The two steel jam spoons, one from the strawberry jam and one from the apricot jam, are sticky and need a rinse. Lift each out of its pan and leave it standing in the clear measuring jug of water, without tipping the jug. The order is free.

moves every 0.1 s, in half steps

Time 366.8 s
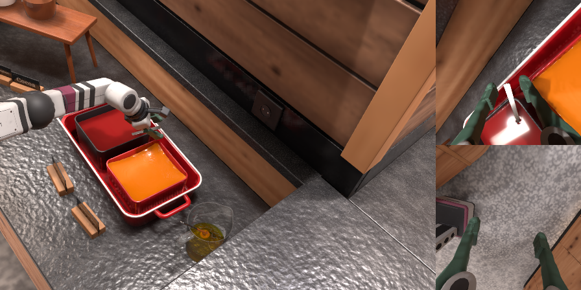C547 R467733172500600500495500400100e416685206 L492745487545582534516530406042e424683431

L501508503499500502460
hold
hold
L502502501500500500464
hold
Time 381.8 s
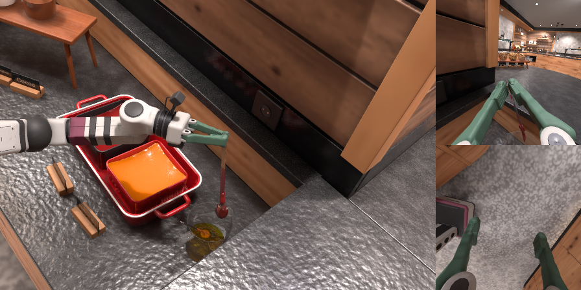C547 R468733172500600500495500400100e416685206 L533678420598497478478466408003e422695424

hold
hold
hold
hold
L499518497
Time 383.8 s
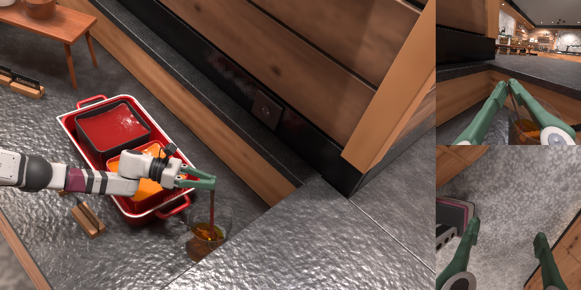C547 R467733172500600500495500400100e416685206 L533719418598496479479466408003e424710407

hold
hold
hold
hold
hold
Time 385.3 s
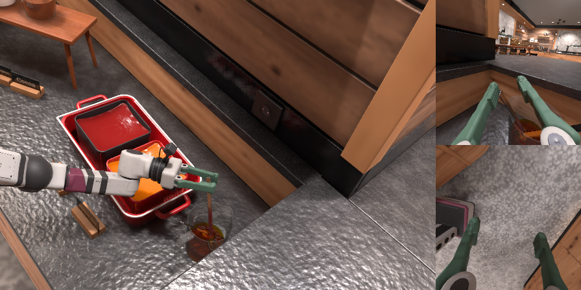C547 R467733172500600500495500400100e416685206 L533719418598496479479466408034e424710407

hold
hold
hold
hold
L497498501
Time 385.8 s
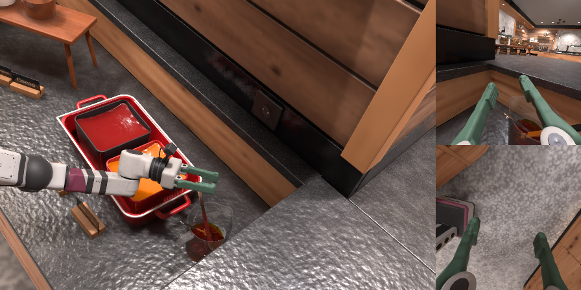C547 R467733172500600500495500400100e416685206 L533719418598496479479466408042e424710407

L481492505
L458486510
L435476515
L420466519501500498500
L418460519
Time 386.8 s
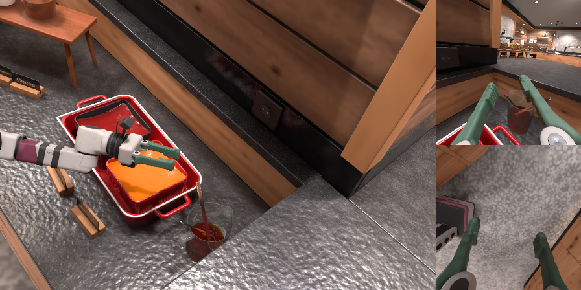C547 R467733172500600500495500400100e416685206 L506706424598496479479466408042e393706423

L502500501
hold
hold
hold
hold
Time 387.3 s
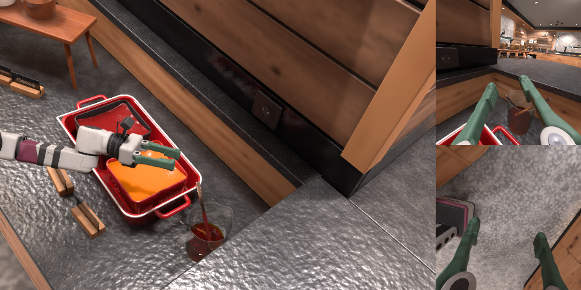C547 R467733172500600500495500400100e416685206 L506706424598496479479466408042e393706423

hold
hold
hold
hold
hold
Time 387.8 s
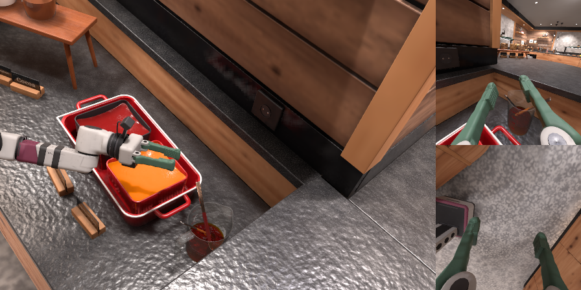C547 R467733172500600500495500400100e416685206 L506706424598496479479466408042e393706423

hold
hold
hold
hold
hold
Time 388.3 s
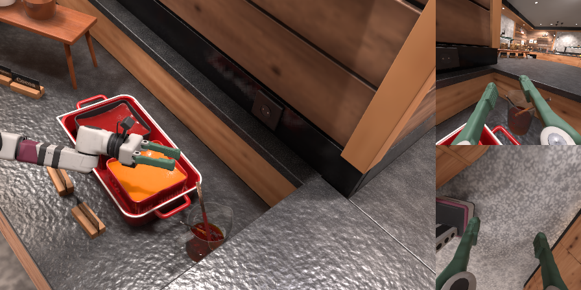C547 R467733172500600500495500400100e416685206 L506706424598496479479466408042e393706423

hold
hold
hold
hold
hold
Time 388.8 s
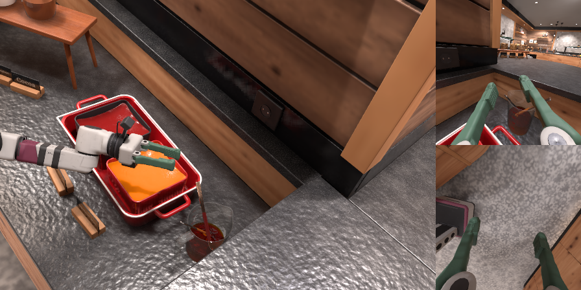C547 R467733172500600500495500400100e416685206 L506706424598496479479466408042e393706423

hold
hold
hold
hold
hold
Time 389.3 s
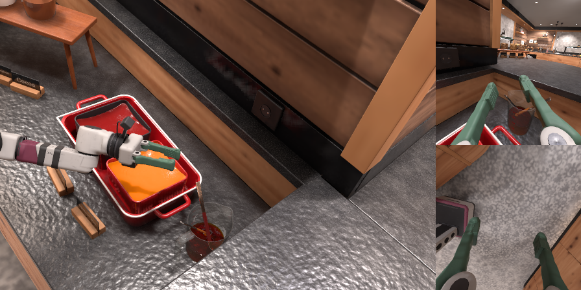C547 R467733172500600500495500400100e416685206 L506706424598496479479466408042e393706423

hold
hold
hold
hold
hold
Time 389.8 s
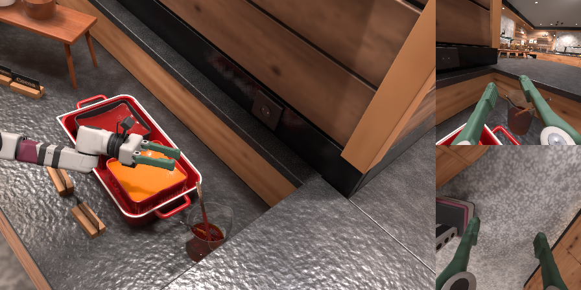C547 R467733172500600500495500400100e416685206 L506706424598496479479466408042e393706423

hold
hold
hold
hold
hold
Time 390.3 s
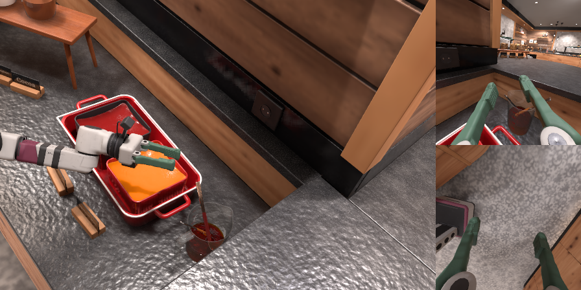C547 R467733172500600500495500400100e416685206 L506706424598496479479466408042e393706423

hold
hold
hold
hold
hold
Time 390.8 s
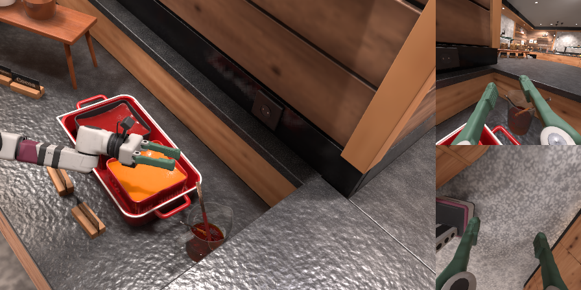C547 R467733172500600500495500400100e416685206 L506706424598496479479466408042e393706423

done
